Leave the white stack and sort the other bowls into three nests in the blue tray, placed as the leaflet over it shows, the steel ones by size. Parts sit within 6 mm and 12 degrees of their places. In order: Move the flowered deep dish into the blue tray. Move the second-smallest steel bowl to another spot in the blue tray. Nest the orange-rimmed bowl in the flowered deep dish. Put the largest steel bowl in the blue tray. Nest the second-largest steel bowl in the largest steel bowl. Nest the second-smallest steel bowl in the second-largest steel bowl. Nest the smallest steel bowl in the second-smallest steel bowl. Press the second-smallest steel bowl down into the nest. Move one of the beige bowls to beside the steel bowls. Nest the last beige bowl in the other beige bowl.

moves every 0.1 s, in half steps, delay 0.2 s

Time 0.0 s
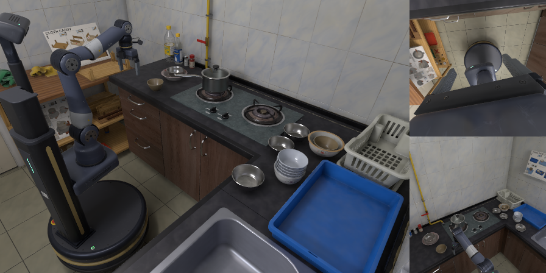C536 R400649598500600500586500448110e351610533

hold
R500496500
R500486500e500488500
R500474498e500474500
R500464498e500462500
R500454498e500458500
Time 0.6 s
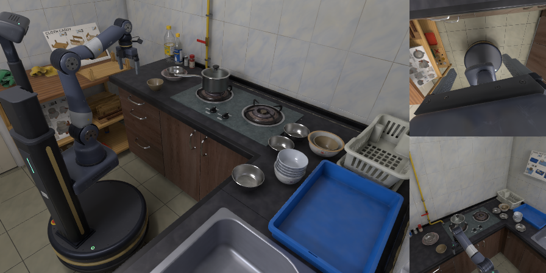C536 R400647598500600500586500448110e351609533

R500448500e502458502
R500452500e502458502
R500456500e500458500
R500458498e500458500
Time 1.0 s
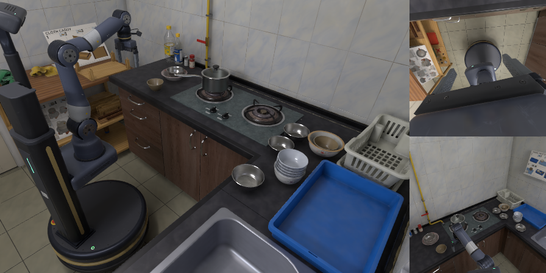C536 R400637598500600500586500448110e351601533

R500462498e500460500
R500460500e500460500
R500458500e500460500
R502460500e500460500
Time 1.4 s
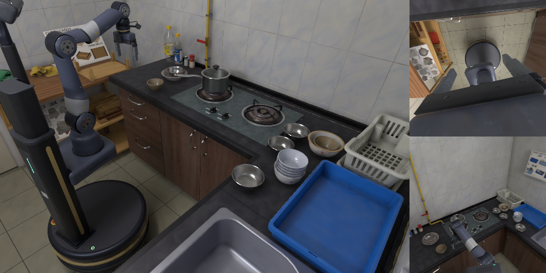C536 R400628598500600500586500448110e351592533

R502460498e500460500
R500462498e500460500
R500462498e498460500
R500460500e500458500
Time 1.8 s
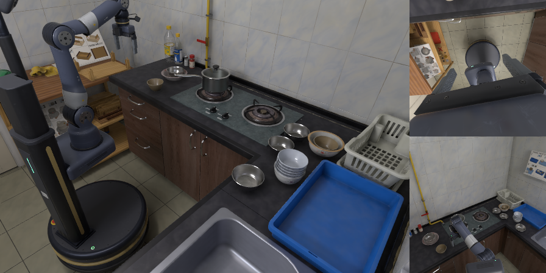C536 R400619598500600500586500448110e351583533

R500458500e500458500
R500464500e498458498
R500474498e498462498
R500486498e498478498
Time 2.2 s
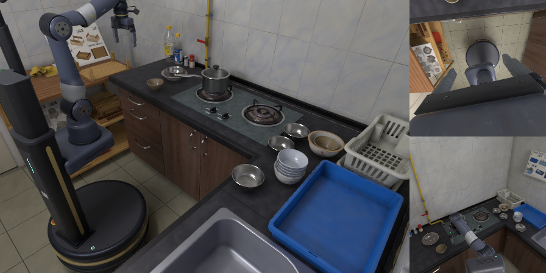C536 R400609598500600500586500448110e351572533

hold
hold
R503508517502510502460
R505518536505520507460
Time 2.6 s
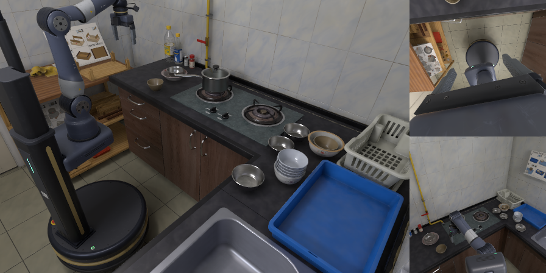C536 R400608598500600500586500448110e351569533

R507528553506528509460
R510532559508534510460
R510534561509534508460
R510536561511534508460
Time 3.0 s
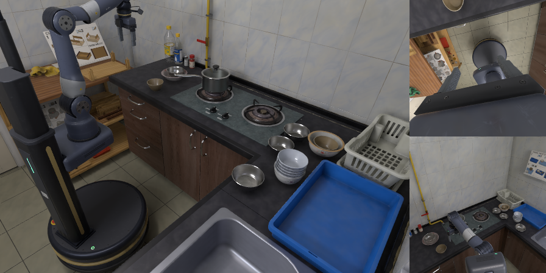C536 R401613607495600503576506435084e354569537

R508538561511536508460
R511538557511536506460
R510540559513534507466
R511540557513534507500
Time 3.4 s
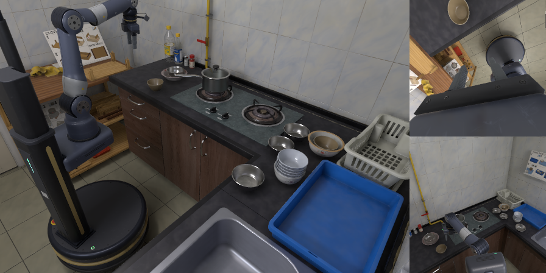C536 R404622622491599513553516416044e360571546

R511540557511536504500
R511538557512534502500
R511540557514534503500
R512540558514534503500
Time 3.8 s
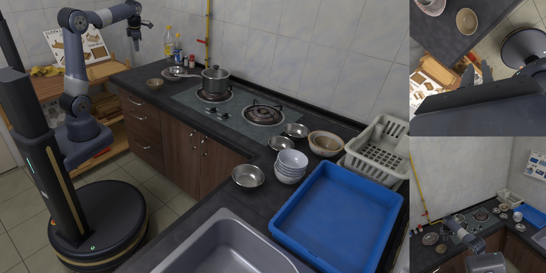C536 R406630633492597522531524408019e362572550

R513542556514534501500
R513542556514536501500
R513542556514536501500
R513542554513534499500
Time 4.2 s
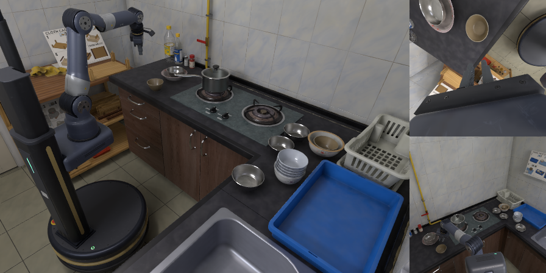C536 R408639646497594533507533406019e364574555

R513542554513534497500
R513542554513536497500
R513544554513536497500
R516544552513534495500
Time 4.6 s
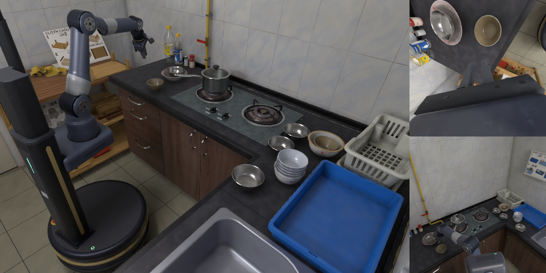C536 R411650660510590542479543412019e366577563

R516544550513534495500
R514544550513536495500
R514544550512536492500
R515544548510534492500
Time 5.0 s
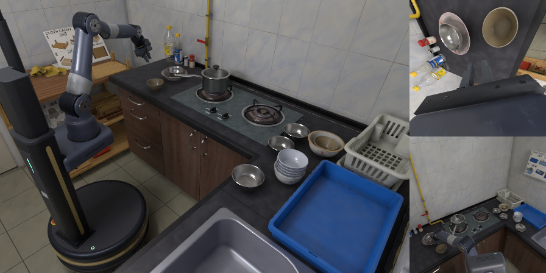C536 R414659670522586545461550423019e367580570

R515546546510534492500
R515546546510536492500
R515546546510536490500
R516546542510534490500
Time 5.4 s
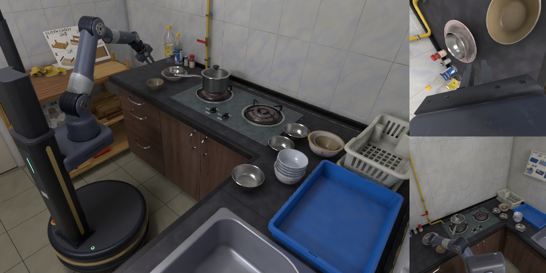C536 R417669681538582543446558439019e368586581

R513538535508530491500
R511530527506526493500
R505516515505514495500
R502504502
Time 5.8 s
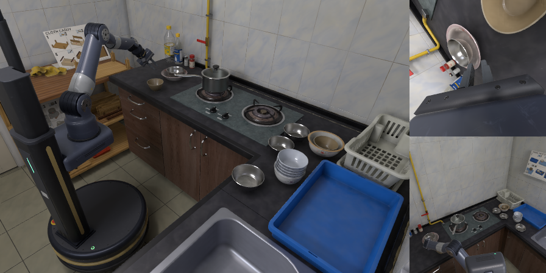C536 R421680691554576536437565458019e367599596

hold
R500498498500500500500
hold
hold
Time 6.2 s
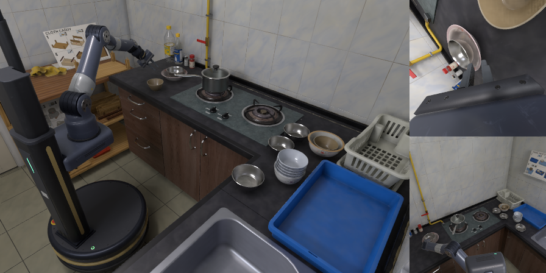C536 R421680691556575536437566460019e367600596

R499498496
hold
R508510500
R523530507
R536548512
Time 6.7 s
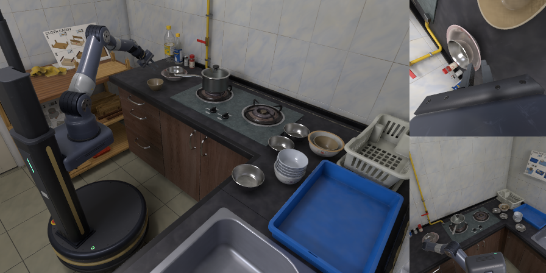C536 R421681691556575536437566460019e367600597

R542554515
R539548516500500500500
R532540515
R526532514
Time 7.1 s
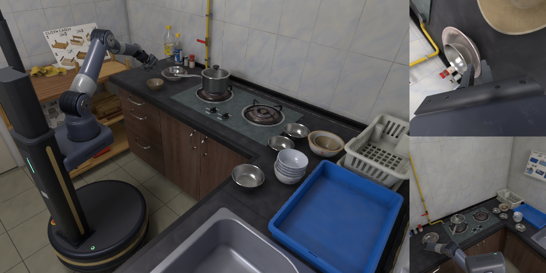C536 R427690694556575535437566460019e371607601

R522526513
R517518508
R508508502
hold
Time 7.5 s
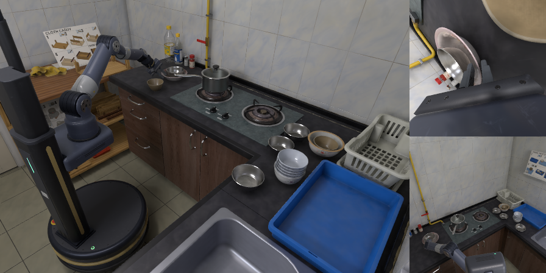C536 R433698698556575535437566460019e375615606

hold
R498498498500500500481
hold
R500498498
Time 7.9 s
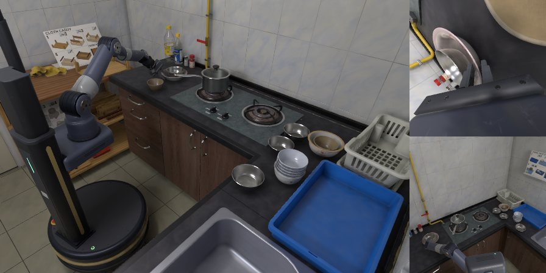C536 R434699698556575535437566460018e376616606

hold
hold
hold
hold
hold
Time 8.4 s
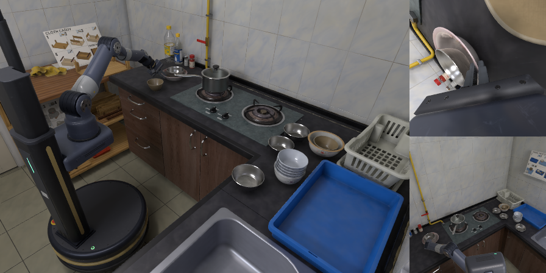C536 R434699698556575535437566460006e376616606

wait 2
R501498496
R501498494
hold
R501498496
hold
R501496496
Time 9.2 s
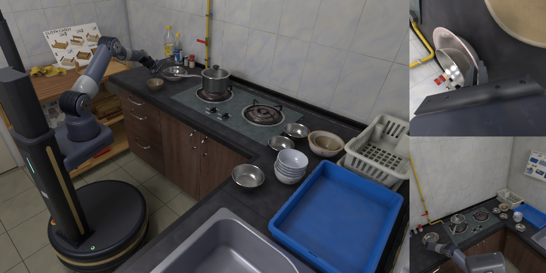C536 R434699698556575536437566459006e376616606

R501484496
R501470496
R500460500
R500460500503500496500
R500474500
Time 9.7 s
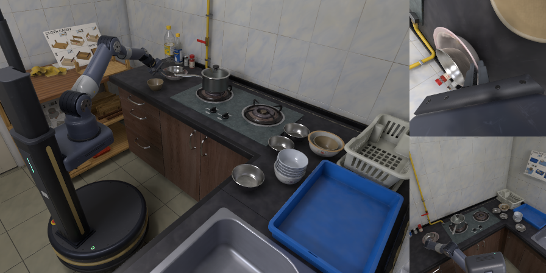C536 R434696698555576534436565459006e376615605

hold
R500496498
hold
R501492494503500496500
R510474480503496496500
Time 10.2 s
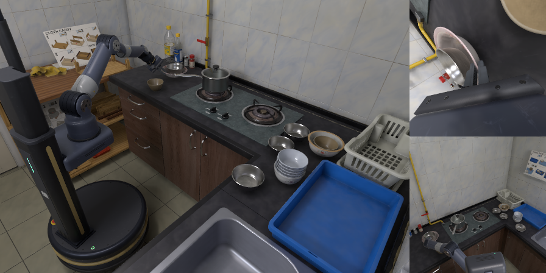C536 R434692698556576535436566460006e375613604

R520454463502492498500
R530436445502490498500
R532430433500490498500
R535428430500490498500
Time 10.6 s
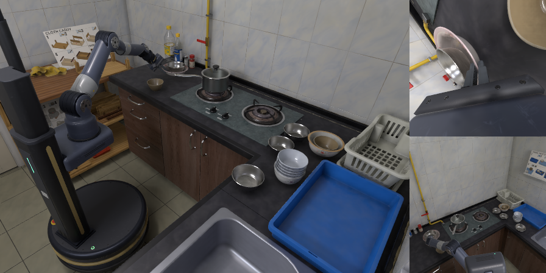C536 R437686693554575538438566457006e376608600

R537430428500488498500
R537432428501488496500
R538432426501488496500
R538432424502488498500
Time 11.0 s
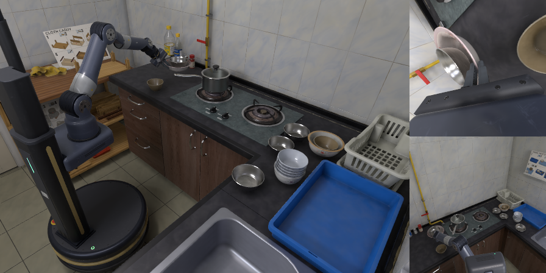C536 R445672677551575542442566452006e378594586

R538436424502488498500
R539436422500488498500
R537438422500490498500
R537440420501490496500
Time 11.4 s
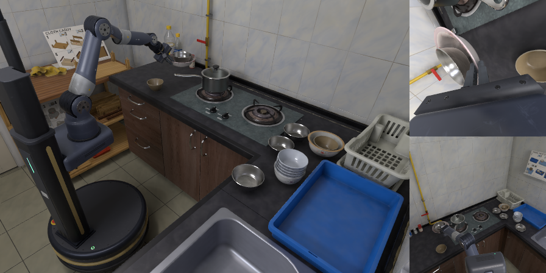C536 R454656659546575548448566446006e378582568

R538442418503488496500
R538446418502488498500
R537450420500488498500
R534456427500490498500
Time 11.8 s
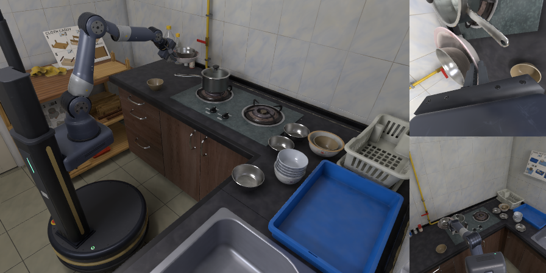C536 R462645642541575552453566442006e377577556

R527466440503494496500
R515482466503496496500
hold
hold
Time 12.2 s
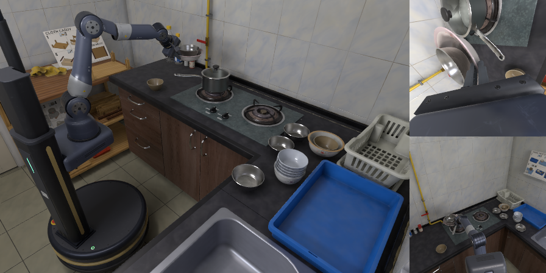C536 R467638630539574554457567439006e377576551

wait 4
R498496500
hold
hold
hold
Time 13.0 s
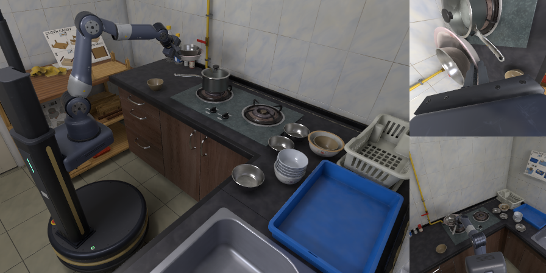C536 R468638630539575554458567439006e377576550

B501499498
B505494493
B510487487
R502498498502500500500 B516481479
B520475472
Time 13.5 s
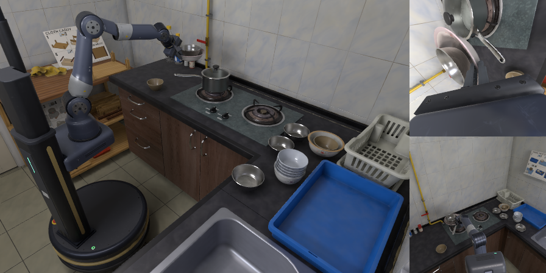C536 R471638629540574554457567439006e379576550

B525468465
R502496498 B529462460
B532458455
B535454450
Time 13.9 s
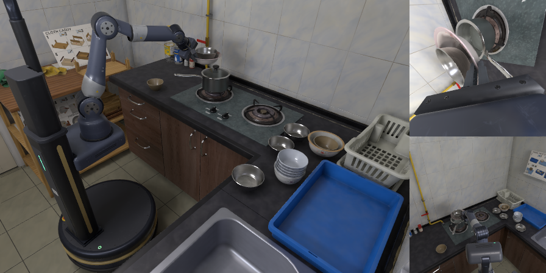C536 R496638618544575550451566443006e395576549

B538450445
B539447443
B541445441
B542443439
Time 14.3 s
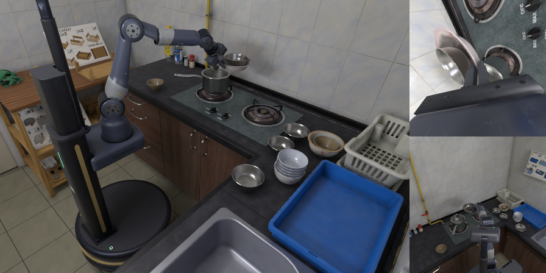C536 R535638595551575543443566452006e424576543

B542443439
B542443439
B541445441
B539448443
